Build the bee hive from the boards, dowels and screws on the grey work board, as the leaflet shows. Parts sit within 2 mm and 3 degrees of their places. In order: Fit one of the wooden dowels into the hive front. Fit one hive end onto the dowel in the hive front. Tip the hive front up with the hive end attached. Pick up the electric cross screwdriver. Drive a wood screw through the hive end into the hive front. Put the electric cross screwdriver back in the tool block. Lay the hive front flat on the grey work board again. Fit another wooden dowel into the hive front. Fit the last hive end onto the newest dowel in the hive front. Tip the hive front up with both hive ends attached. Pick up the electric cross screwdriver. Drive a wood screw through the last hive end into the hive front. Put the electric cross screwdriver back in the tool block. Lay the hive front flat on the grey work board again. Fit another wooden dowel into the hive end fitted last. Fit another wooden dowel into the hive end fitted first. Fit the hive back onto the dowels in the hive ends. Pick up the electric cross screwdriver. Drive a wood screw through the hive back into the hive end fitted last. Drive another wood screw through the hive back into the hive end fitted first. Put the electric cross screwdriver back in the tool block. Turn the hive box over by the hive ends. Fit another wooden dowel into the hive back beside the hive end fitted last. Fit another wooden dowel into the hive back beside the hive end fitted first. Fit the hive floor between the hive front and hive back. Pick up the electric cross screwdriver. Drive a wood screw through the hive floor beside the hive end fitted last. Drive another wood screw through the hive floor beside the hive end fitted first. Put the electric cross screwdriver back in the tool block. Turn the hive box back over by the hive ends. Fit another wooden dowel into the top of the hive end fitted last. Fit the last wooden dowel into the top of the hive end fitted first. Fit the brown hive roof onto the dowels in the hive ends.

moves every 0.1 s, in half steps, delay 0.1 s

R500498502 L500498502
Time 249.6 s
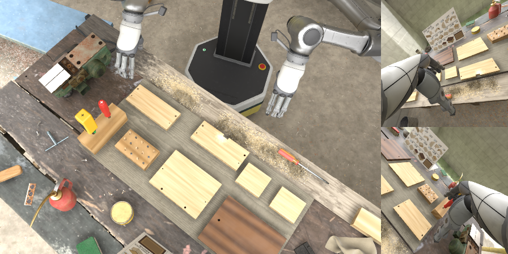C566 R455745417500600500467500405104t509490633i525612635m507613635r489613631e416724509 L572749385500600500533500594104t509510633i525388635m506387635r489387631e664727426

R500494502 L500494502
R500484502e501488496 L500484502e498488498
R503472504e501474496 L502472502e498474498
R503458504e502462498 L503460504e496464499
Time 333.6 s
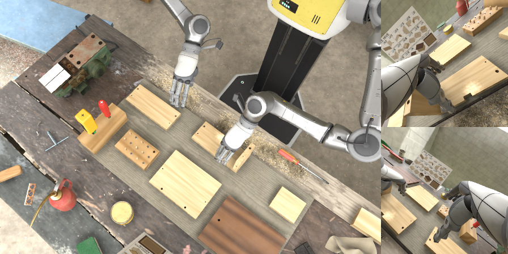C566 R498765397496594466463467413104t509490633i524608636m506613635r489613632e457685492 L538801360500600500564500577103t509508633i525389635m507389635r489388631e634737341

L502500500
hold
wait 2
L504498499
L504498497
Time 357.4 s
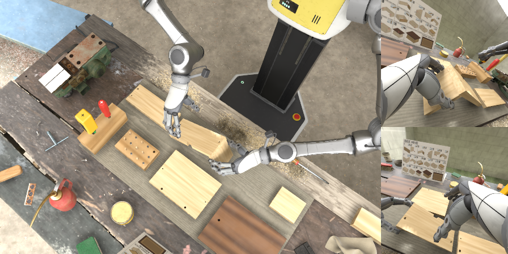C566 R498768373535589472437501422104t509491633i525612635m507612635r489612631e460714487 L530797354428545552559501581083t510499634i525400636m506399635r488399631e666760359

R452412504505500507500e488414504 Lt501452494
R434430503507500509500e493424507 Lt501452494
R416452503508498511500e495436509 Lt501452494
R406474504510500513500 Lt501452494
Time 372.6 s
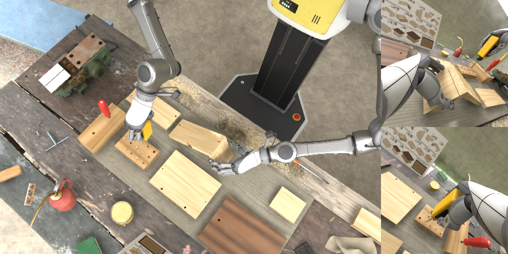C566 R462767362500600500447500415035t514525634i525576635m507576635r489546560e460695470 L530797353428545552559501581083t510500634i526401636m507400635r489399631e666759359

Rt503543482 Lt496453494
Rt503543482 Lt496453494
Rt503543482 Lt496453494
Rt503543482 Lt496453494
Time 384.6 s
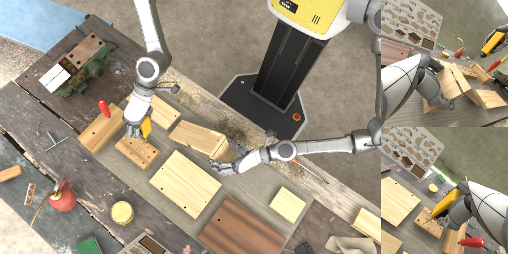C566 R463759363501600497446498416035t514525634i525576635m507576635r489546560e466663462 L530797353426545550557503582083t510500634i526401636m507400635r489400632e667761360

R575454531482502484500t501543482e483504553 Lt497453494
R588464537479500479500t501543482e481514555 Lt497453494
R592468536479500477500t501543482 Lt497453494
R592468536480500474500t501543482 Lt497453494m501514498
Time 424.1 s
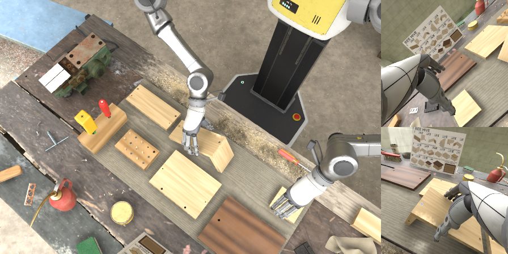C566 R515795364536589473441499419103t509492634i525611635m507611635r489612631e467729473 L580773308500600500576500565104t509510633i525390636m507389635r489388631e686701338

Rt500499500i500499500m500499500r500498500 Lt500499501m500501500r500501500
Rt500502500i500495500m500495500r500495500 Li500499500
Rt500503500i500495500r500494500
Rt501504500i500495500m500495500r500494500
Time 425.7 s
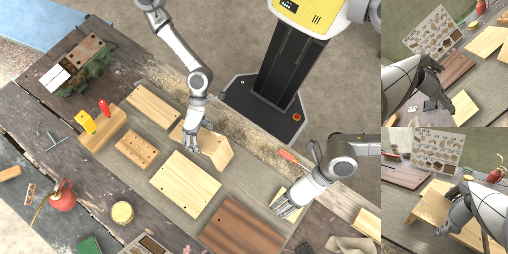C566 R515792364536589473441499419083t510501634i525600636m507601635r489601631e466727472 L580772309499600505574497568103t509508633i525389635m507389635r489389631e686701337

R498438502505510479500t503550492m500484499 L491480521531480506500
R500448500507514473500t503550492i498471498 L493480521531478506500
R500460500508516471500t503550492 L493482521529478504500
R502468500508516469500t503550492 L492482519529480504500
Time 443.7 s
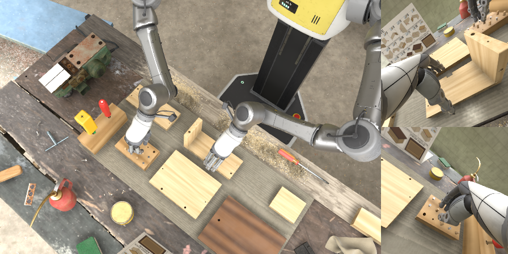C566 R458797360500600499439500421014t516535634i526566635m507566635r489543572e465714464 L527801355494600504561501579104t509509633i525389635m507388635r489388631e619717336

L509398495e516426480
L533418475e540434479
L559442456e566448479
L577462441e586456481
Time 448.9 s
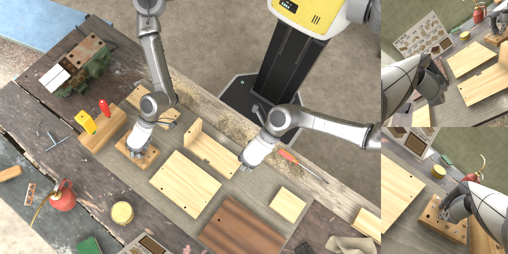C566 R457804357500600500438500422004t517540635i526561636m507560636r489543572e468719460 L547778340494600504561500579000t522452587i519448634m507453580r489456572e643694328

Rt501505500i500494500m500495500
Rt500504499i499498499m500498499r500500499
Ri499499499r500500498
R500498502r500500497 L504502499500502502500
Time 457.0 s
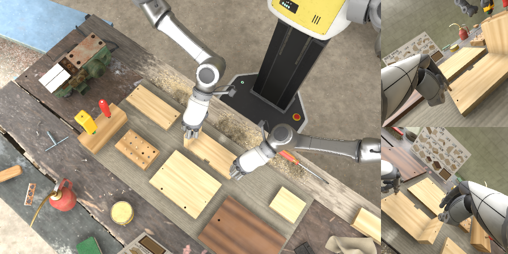C566 R505773367500600500454500411014t516536634i525566635m506566635r489543572e464704461 L541803338467594488575534557000t522452587i519449634m507453580r489456572e654728336

R418500563e474480590 L502532500500500498500
R420500563e479476587 L501524496
R420498565
R422496567500498500500 L504494501
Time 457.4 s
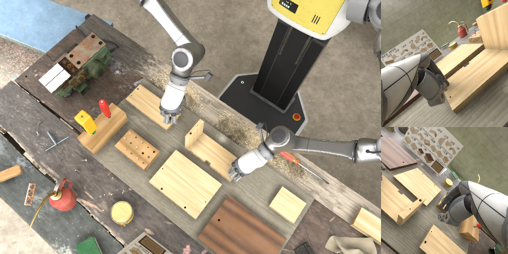C566 R484773383500600500454500411014t516536634i525566635m506566635r489543572e457698486 L541808338468594488576533556000t522452587i519449634m507453580r489456572e654732337

R438498552 L504474501
R460498533 L502450500
R482498514 L517438488
L539438473e538442483
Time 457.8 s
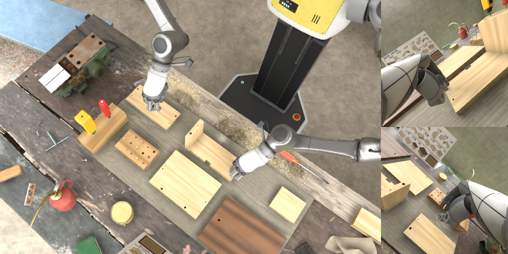C566 R472773393500600500455500411014t516536634i525566635m506566635r489543572e457695497 L542801338468594487576533556000t522452587i519448634m507453580r489456572e656726335

L542450470e541446487
R504498501 L531470478
L517484490
L506494497
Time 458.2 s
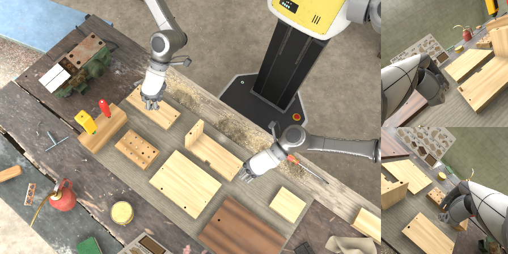C566 R472773393500600500455500411014t516536634i525566635m506566635r489543572e457695497 L549792332468594488576533556000t522452587i519448634m507453580r489456572e663718334

hold
hold
hold
hold
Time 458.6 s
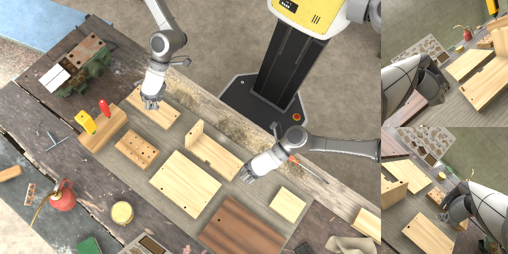C566 R472773393500600500455500411014t516536634i525566635m506566635r489543572e457696497 L549792332468594488576533556000t522452587i519448634m507453580r489456572e663718334

hold
R504498499 L504500501
hold
R504498501
hold
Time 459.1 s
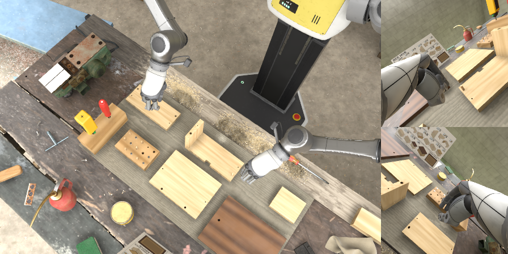C566 R472773392500600500455500411014t516536634i525566635m506566635r489543572e457696497 L550792332468594488576533556000t522452587i519448634m507453580r489456572e664718334

hold
L474514516
L451532527
L462538521e454538506
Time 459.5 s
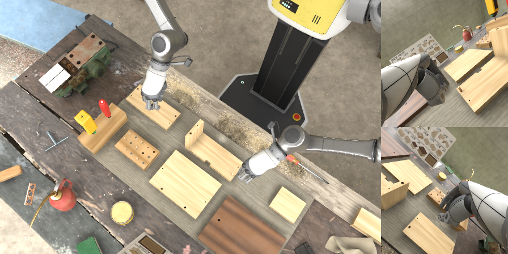C566 R473773393500600500455500411014t516536634i525566635m506566635r489543572e457696497 L546795334468594488576533556000t522452587i519448634m507453580r489456572e661720334

L485536510e477528507
L501528504e491522507
L504520501
L502520502
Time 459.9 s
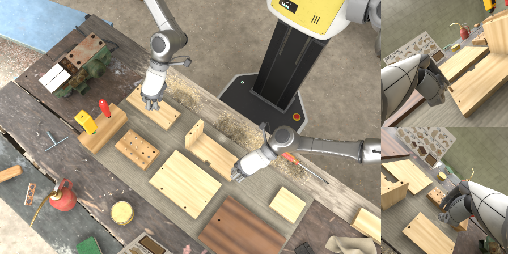C566 R472773392500600500455500411014t516536634i525566635m506566635r489543572e457696497 L542803335468594488576533557000t522452587i519448634m507453580r489456572e656727336

L500520502
R500500500 L502524502
L502532502
L502534502
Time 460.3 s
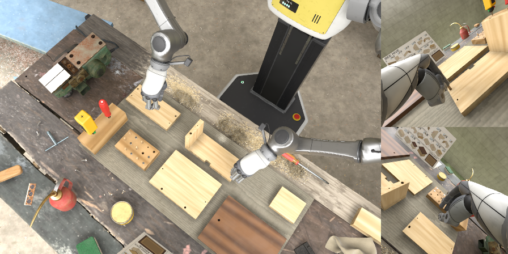C566 R472773393500600500455500411014t516536634i525566635m506566635r489543572e457696496 L542804336467594487575534556000t522452587i519449634m507453580r489456572e655730337

L504534501
L504530501i500500501
L504518501
L502496500e495488495
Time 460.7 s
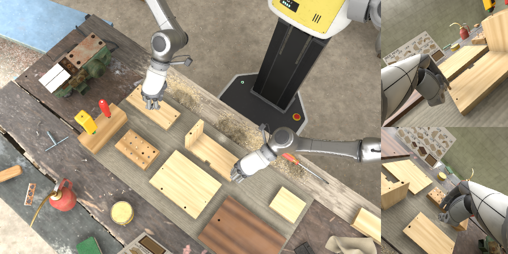C566 R473773393500600500455500411014t516536634i525566635m506566635r489543572e457696496 L542804336467593487575534556000t522452587i519448634m507453580r489456572e656730337

L506470497e500468488
L524446485i500499500e524450485
L543436472e543442486
L541452474e541458493
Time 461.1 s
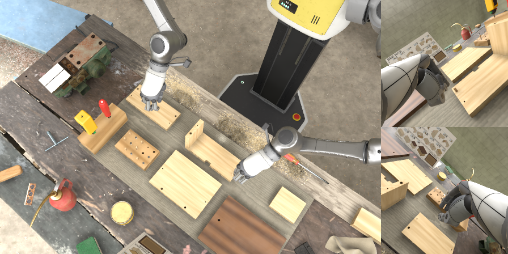C566 R472773392500600500455500411014t516536634i525566635m506566635r489543572e457696497 L547796332468594487576533557000t522453587i519451634m507453580r489456572e661721334

L528472482i500498501e524476497
L513490490e510488499
Le500494498
Li499499500
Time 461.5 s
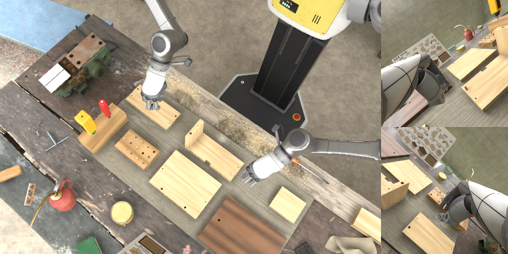C566 R472773392500600500455500411014t516536634i525566635m506566635r489543572e457696497 L550792329468594488576533556000t522453587i519449634m507453580r489456572e664717334

hold
Li499499500
Lt499499508i499489503m500500504
Lt496507531i497469506m499499522r500502514
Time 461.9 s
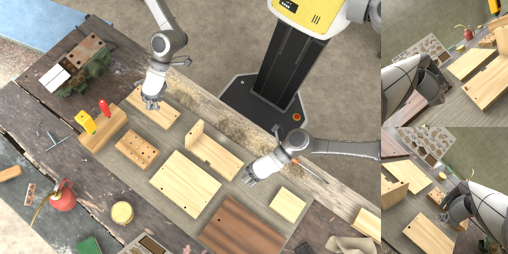C566 R472773392500600500455500411014t516536634i525566635m506566635r489543572e457696497 L550792329468594488576533556000t522453588i519449634m507453581r489456572e664717333

Lt490532546i502454504m498477544r499491540
Lt488551538i503449499m500442549r497451557
Lt490550517i506465497m499439532r499433544
Lt495529501i505478496m502458510r501449520
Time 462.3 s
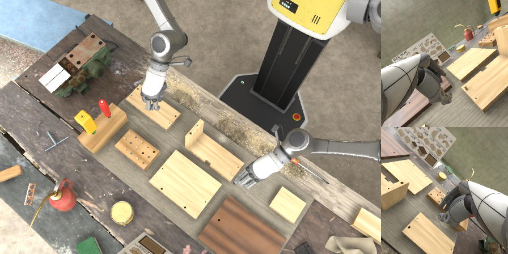C566 R472773392500600500455500411014t516536634i525566635m506566635r489543572e457696497 L550792329468594488576533556081t510498636i521397637m505405636r487417631e664717333

Lt498512498m501482500r502475501
Lr501488498
Ri500501500m500500501
Rt501507500i502515502m501506503r500500501 Lr500495499
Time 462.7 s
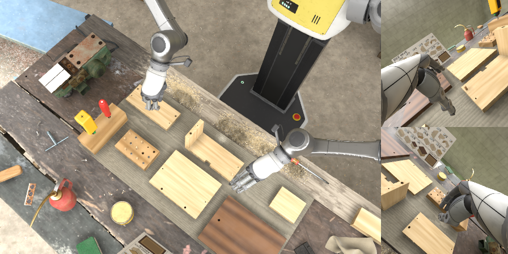C566 R472773392500600500455500411014t516536634i525566635m506566635r489543572e457696497 L550792329468594488576533556104t509510633i524389635m506387636r489388631e664717333

Rt505530494i504546498m501531507r500501519
Rt510552481i503567486m500565498r497525550
Rt512558470i501566474m498577483r493579551
Rt509540475i500545472m497563473r492608515
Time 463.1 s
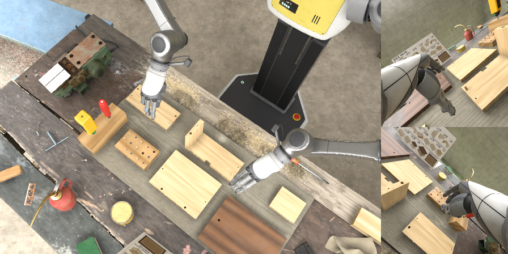C566 R472773392500600500455500411031t525582620i529632625m507628636r486568623e457696497 L550792329468594488576533556104t509510633i524389635m506387636r489387631e664717333

Rt505521482i500522481r495587485
Rt501505495i500505495r499531485
Rt499495503i496489510m499499501r501503497
Rt497486503i490456528m499459520r501474515
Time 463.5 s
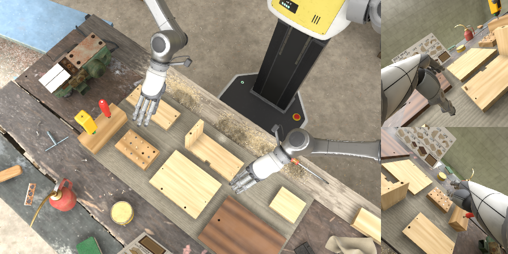C566 R472773392500600500455500411038t530602604i529652608m505661615r481649613e457696497 L550792329468594488576533556104t509510633i524389635m506387636r489387631e664717333

Rt496469494i490423529m500406507r504423509
Rt494454483i494413514m502397468r507400472
Rt495460483i499444502m503431448r507426449
Rt498478483i502468496m502477461r504471453
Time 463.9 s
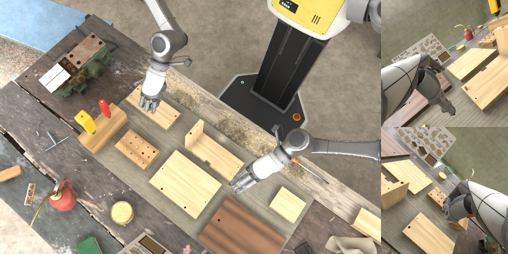C566 R472773392500600500455500411000t523561600i517573639m505556609r487555608e457696497 L550792329468594488576533556104t509510633i524389635m506387636r489387631e664717333

Rt500496490i501489497
Rt500497498i500496499m500500494r500499493
R508498497498500500500t500498499i500498499r500500495 L508498499502498500500t500498501i501500500m500502500r500502500
R539500475490498501500e501518476 L538502483507492491500
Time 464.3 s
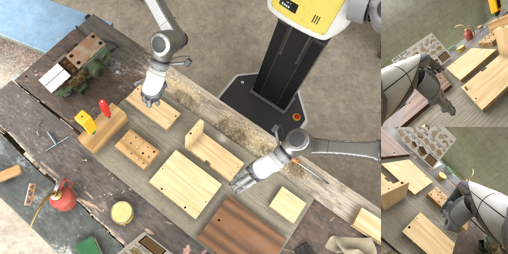C566 R472773392500600500455500411000t523549587i518552635m506547582r489543574e457696497 L550792329468594488576533557104t509510633i524389635m506387636r489387631e664717333

R572500452484496502500 L570508467510484481500
R587498440480496503500 L585508459511480478500
R589500438478496503500i500502501 L588510460513480476500e526446497
R589502440478496505500 L585510459513480476500e518442496
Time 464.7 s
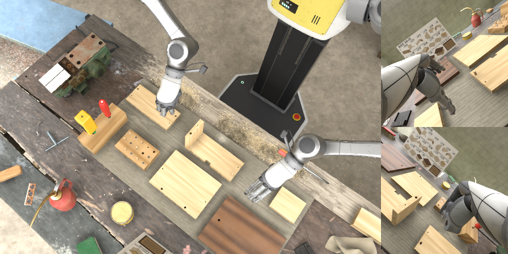C566 R490773379498599486458487410000t522547587i519549634m506547581r489544571e458707486 L568795321484598493571516569102t509508634i525391636m506389636r489389631e672707333

R589502440476496505500 L582510461513480476500e516450498
R589502442476494503500 L568522467510482481500e508470499
R584500445478494503500 L549532477506488485500e496494499
R561500460484496502500 L527532488503494492500
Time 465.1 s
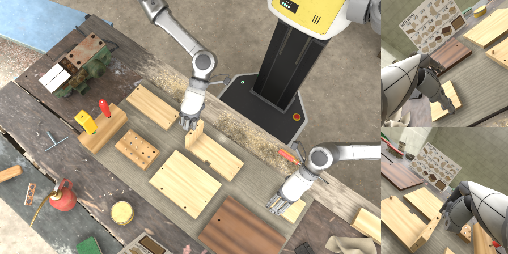C566 R508773365496595470462471412000t522547587i519551634m506547581r489544571e464721472 L583800314498600500563501578102t509508634i525391636m506389636r489389631e674700333

R537500475490498501500 L508522499
R515500492
R502500502
R499498504 L499496504
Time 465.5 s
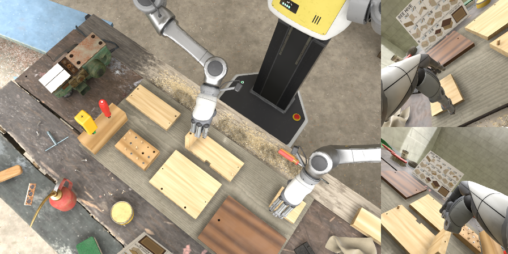C566 R513774362496594466463467413000t522547587i519551634m506547581r489544571e467725468 L584803314499600500562500579102t509508634i525391636m506389636r489389631e674702333

hold
hold
hold
hold
R499498504 L498498502
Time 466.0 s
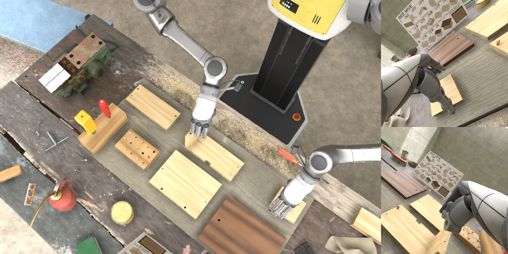C566 R513773361496594466463467413000t522547587i519551634m506547581r489544571e467725468 L584803314499600500562500579102t509508634i525391636m506389636r489389631e674702333

hold
R498498502
hold
hold
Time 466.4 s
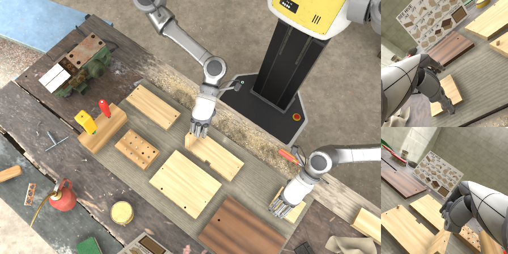C566 R513773362496594466463467413000t522547587i519551634m506547581r489544571e467725468 L584803314499600500562500579102t509508634i525391636m506389636r489389631e674702333

L500512502500500498500
L502528502
L503534504
L503530504500498500500
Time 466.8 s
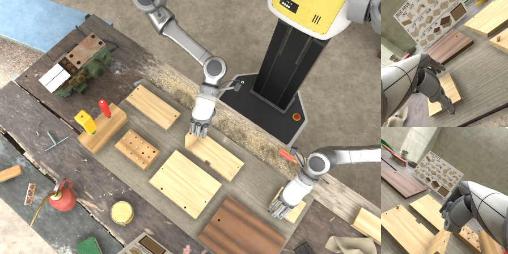C566 R513773362496594466463467413000t522547587i519551634m506547581r489544571e467725468 L585808314500600501562499579102t509508634i525391636m506389636r489389631e673706333

L500520502
L500510502
hold
L500500502
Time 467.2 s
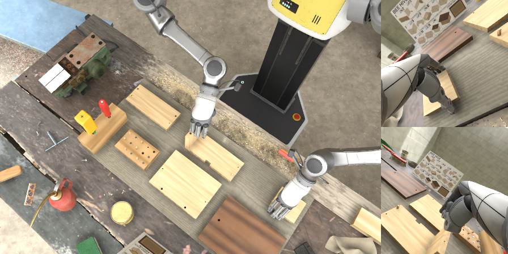C566 R513773362496594466463467413000t522547587i519551634m506547581r489544571e467725468 L585811313500600501561499579102t509508634i525391636m506389636r489389631e672709334

hold
hold
Lt500501500m500501500r500502500
Lt500498500i500502500m500504500r500505500
Li500502500r500505500
